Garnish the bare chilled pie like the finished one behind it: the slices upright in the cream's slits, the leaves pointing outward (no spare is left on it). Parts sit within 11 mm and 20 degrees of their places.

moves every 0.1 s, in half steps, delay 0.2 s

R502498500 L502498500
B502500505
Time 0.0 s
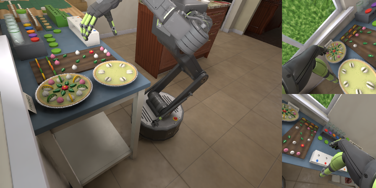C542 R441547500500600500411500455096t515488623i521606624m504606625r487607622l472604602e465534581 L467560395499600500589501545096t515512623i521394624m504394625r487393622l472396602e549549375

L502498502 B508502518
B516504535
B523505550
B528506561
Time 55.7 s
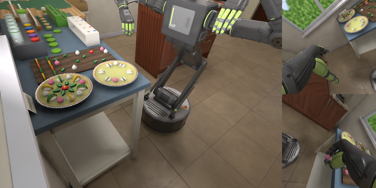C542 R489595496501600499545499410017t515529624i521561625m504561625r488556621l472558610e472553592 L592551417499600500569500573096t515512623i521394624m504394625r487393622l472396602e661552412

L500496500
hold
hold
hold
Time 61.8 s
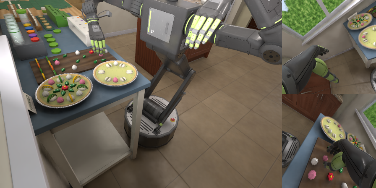C542 R451607454500600497544498410037t515521625i521573625m504573625r487574621l472575609e433554551 L554549375499600500568500573096t515512623i521394624m504394625r487393622l472396602e624550371

R500464500t500495500m500505500
R500488500i500501500
Rl500501500
hold
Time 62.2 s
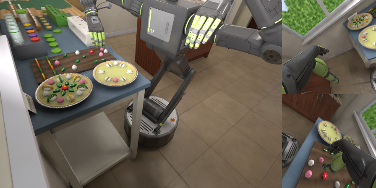C542 R451597454500600497544498410052t515513625i521581625m504581626r487581621l472583609e433551551 L554549375499600500568500573096t515512623i521394624m504394625r487393622l472396602e625549371

hold
Rt500497500i499504501m500495498r500499500
R500498500t500490501i498512501m500482489r500485495l501493500
Rt500481500i496516500m501468471r501469480l505471493
Rt500480499i495520498m502469457r502461456l507456472
Rt500484498m502483464r502475453l505465458
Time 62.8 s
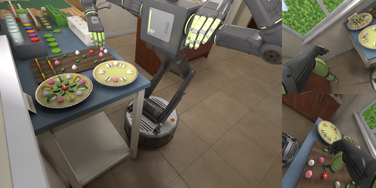C542 R451597454500600498544498410057t515507625i520589626m504569619r487572619l473579609e433551551 L554549375499600500568500573096t515512623i521394624m504394625r487393622l472396602e625549371

Ri498508498m501494478r501490467l502484463
Rl500499478
Rm500499496r501500495l500500493
Rl501500498
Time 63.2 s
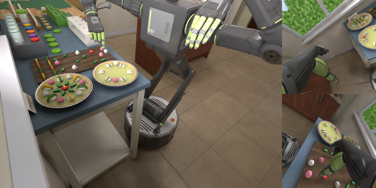C542 R451597454500600497544498410072t515488623i515605624m506544577r490540569l478538567e433551551 L554549375499600500568500573096t515512623i521394624m504394625r487393622l472396602e625549371

Rl501500498
Rl500501497
hold
Rl500500498
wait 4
R498498504500492500500t501509502i500492502
R499496510500484500500t501517502i500483502
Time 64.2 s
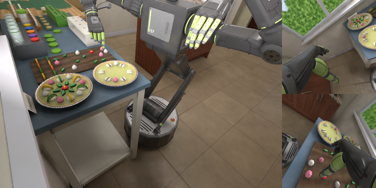C542 R451597454500600497544498410072t515488623i515606624m506544575r491540566l479539559e433551551 L554549375499600500568500573096t515512623i521394624m504394625r487393622l472396602e625549371

R499496512500482500500t500516501i500484501
R499498512500480500500t500511500i500489500
R498502516500474498500t500509500i500490500
R496506520500466498500t500512500i500488500
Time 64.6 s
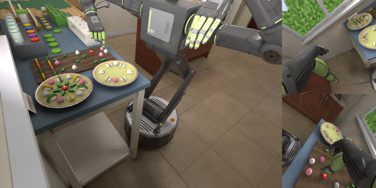C542 R451597456500600498552498415050t516502625i515591626m506544575r491540566l479539559e433552551 L554549375499600500568500573096t515512623i521394624m504394625r487393622l472396602e625549371

R494508525500462500500t500512500i500489500
R496508526500458500500t500510500i500490500
R496510524500456500500t500508500i500495500
R494512525500458500500t500502500i500496500
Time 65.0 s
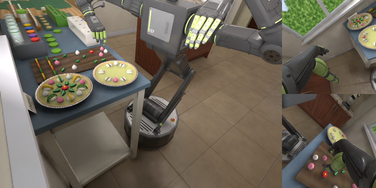C542 R450598460501600498571498430031t515514625i515578626m506544575r491540566l479539559e433553551 L554549375499600500568500573096t515512623i521394624m504394625r487393622l472396602e625549371

R494512525500458500500t500503500
R496512524500458500500t500502499i500495499m500500499e494488482
R496512524500458500500t500501500i500499500m500500499e494488482
R496510522500462500500t500501500m500500501
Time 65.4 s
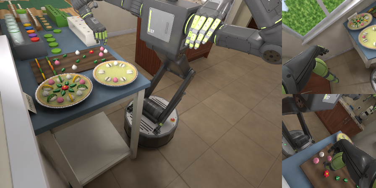C542 R449601465501600498590498456023t515520625i516572626m506544574r491540566l479539559e432553548 L554549375499600500568500573096t515512623i521394624m504394625r487393622l472396602e625549371

R498508516502472500500m500500501
R497506512502480500500
R499506510500482500500
R499504510500484500500
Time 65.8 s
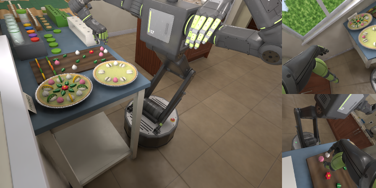C542 R448604470502600499598498482020t515522625i516571626m506543574r491540566l479539559e430551545 L554549375499600500568500573096t515512623i521394624m504394625r487393622l472396602e624550370

R499502506500490500500
R500500502
hold
hold
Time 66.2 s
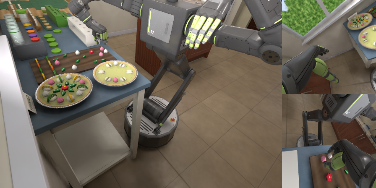C542 R448605472502600499600498494020t515522625i516571626m506543574r491540566l479539559e430551544 L554549375499600500568500573096t515512623i521394624m504394625r487393622l472396602e624550370

R498518500500500502500
R496536500500498504500
R498536500
R500526500t500506500i500495500
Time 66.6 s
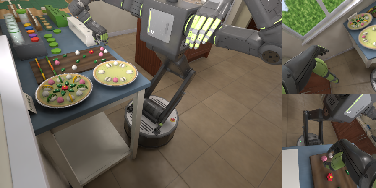C542 R448608472501600499600499494020t515522625i516571626m506543574r491540566l479539559e430552543 L554549375499600500568500573096t515512623i521394624m504394625r487393622l472396602e624550370

R500518500
R500510500t499506500i499494500
Rt500505500i500494500
Rt499505500i500494500
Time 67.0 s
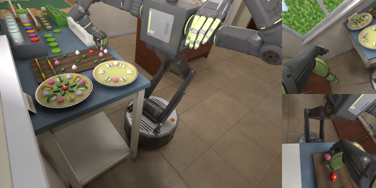C542 R447613472500600499600500495014t516526625i516567626m506543574r491540566l479539559e429553542 L554549375499600500568500573096t515512623i521394624m504394625r487393622l472396602e624550370

Rt499506500i500494500
Rt499503499i500497499
R502502502t500508498i501493498m500500498r500500499l500500499
R502496502m500500497r500500497l501500497
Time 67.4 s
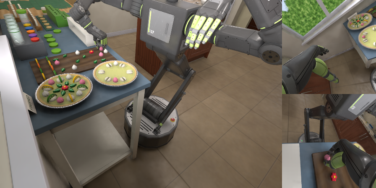C542 R447613472499600499600500495011t516528626i515563626m506543575r491540566l479539559e429553542 L554549375499600500568500573096t515512623i521394624m504394625r487393622l472396602e624550370

R500486500t500510498
R500468500t501508498m500500497r500500497
R502458498t501507498m500500497r499500497l500501498
R503460490500502500500m500500497r499501498
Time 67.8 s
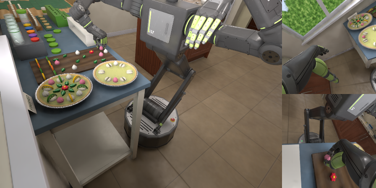C542 R447611472500600499600500495010t515528625i515562626m506544572r491540563l479539557e429553543 L554549375500600500568500573096t515512623i521394624m504394625r487393622l472396602e624550370

R505466473500504500500e494478478
R513458449502508500500r500501499e488468457
R519452424500510500500e486462435
R526468395500512500500e485462407
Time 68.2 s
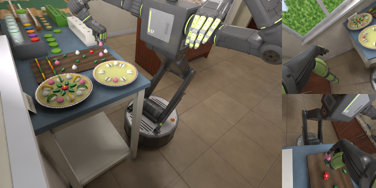C542 R448603468500600499600500493010t515528625i515562626m506544569r490541561l479540555e429550541 L554549375500600500568500573096t515512623i521394624m504394625r487393622l472396602e624550371

R532488370500514500500e487466383
R535498360500516500500e494476372
R535502362498516498500e504484375
R533508378498514498500m500500499e511494388
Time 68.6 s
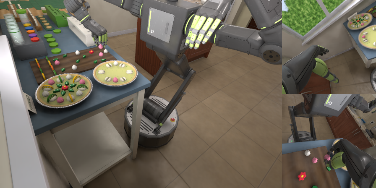C542 R454597443500600500599500483010t515528625i515562626m506544569r490541561l479540555e425542521 L554549375500600500568500573096t515512623i521394624m504394625r487393622l472396602e624550371

R527514399498512500500t501508498i501493498l500500499e515500406
R518518432498510500500m500500498r500501499
R508518461498506500500
R503510486t501507499
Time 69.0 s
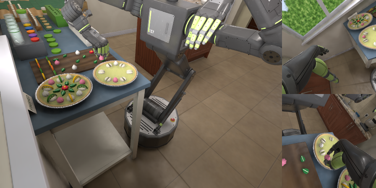C542 R461599417501600500596499474010t515529625i516562626m506544568r490541560l479540555e427540496 L554549374500600500568500573096t515512623i521394624m504394625r487393622l472396602e624550371

R500502498t501506499i501494499
Rm500500501
hold
Ri500494498r500500501
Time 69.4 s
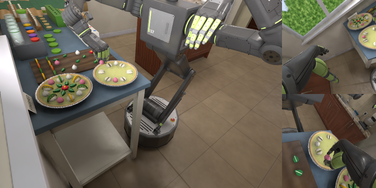C542 R461601414501600500596499472010t516528625i516562626m506544567r490542560l478540554e428541491 L554549375499600500568500573096t515512623i521394624m504394625r487393622l472396602e624550371

hold
hold
R499498506
hold
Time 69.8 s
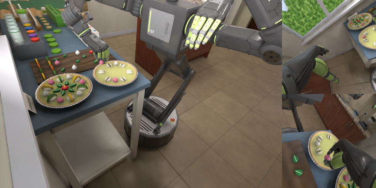C542 R461601414501600499596499472010t516528625i515562626m507544568r490542560l478540554e428541491 L554549374499600500568500573096t515512623i521394624m504394625r487393622l472396602e624550371

R500498504
hold
hold
R506498501
R508500503
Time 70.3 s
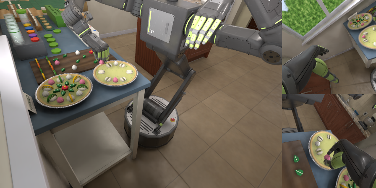C542 R461601414501600499596499472010t516528625i515562626m507544568r490542561l478540554e428541491 L554549374499600500568500573096t515512623i521394624m504394625r487393622l472396602e624550371

R506510503500502500500
R502522504
R500526502
R500522502t500505499i501495499
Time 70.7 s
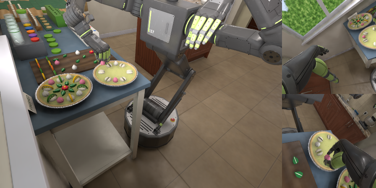C542 R462603414501600500596499471010t516528625i515562626m507544568r490542561l478540554e428542491 L554549374499600500568500573096t515512623i521394624m504394625r487393622l472396602e624550371

R500516502t500502500i500498500
R500510504t500499500i500501500
Rt500497500i499503500
Rt500495500i500505500
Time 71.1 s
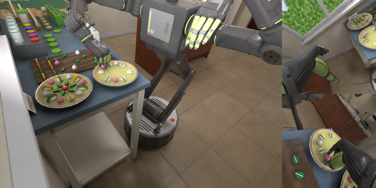C542 R462608414501600500596499471011t516528625i515563626m507544568r490542561l478540554e427544491 L554549374499600500568500573096t515512623i521394624m504394625r487393622l472396602e624550371

Rt500494499i500508499m500500502r500500502l500500502
Rt500497499i500505499l500500503
Rt500500499m500500502
R500496502m500500502r500500502
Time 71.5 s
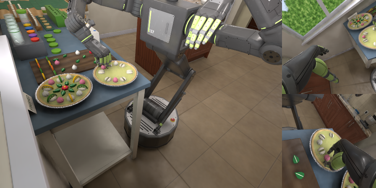C542 R462608414501600499596499471018t516523625i515569626m507544569r490542561l478540555e427545491 L554549375499600500568500573096t515512623i521394624m504394625r487393622l472396602e624550371

R500488502m500500502l500500502e502488502
R500478502i500499500m500500502r500500502e504484500
R500468502m500500502e504482502
R498462504t499499500i500501500m500500502r500499501
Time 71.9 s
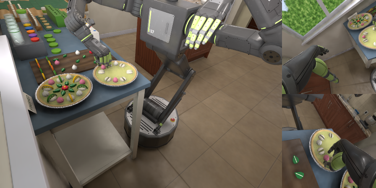C542 R462607414501600499596499471019t516523624i515571625m507544571r490542564l478540558e427544491 L554549374500600500568500573096t515512623i521394624m504394625r487393622l472396602e624550371

R494468503500508500500m500500502r500499501l501499501
R488480503500520500500
R480482504500536500500r500499501
R470480505500552502500
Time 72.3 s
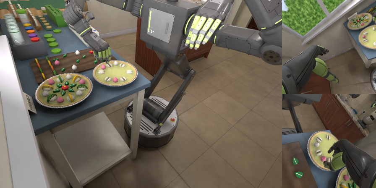C542 R462600414501600500594499467020t515523624i515571625m507544573r490541565l478540559e428540492 L554549374499600500568500573096t515512623i521394624m504394625r487393622l472396602e624550371

R456486504500568502500
R442494504500582500500
R434498504500594500500
R432500502500598502500
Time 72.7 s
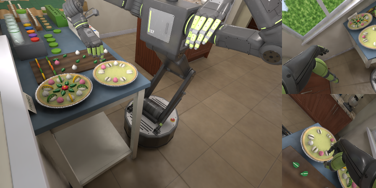C542 R453597414500600499571499430020t515523624i515572625m507544574r490540566l479539560e427537502 L554549375499600500568500573096t515512623i521394624m504394625r487393622l472396602e624550371

R442502502500584502500e530430519
R454504502500568502500e538426496
R460504502500560502500e542428480
R462508502500558502500e530452479
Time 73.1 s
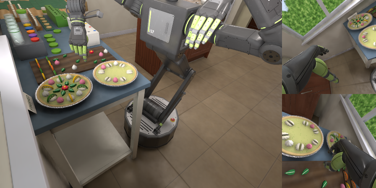C542 R440598415500600499513499401020t515523624i515572625m507544574r490540566l479539560e431526511 L554549375500600500568500573096t515512623i521394624m504394625r487393622l472396602e624550371

R462514504500558502500e512482483
R464518503500556502500e502498484
R464518501500556502500e493514485
R464518501500558502500e481534488
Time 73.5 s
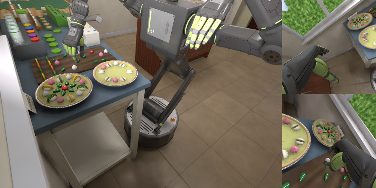C542 R432600415499600499471499404020t515523624i515572625m507544574r490540566l479539560e436516507 L554549375499600500568500573096t515512623i521394624m504394625r487393622l472396602e625549371

R466516501498552502500e475544492
R476510502498538502500e479538494
R486506503500524500500e485526495
hold
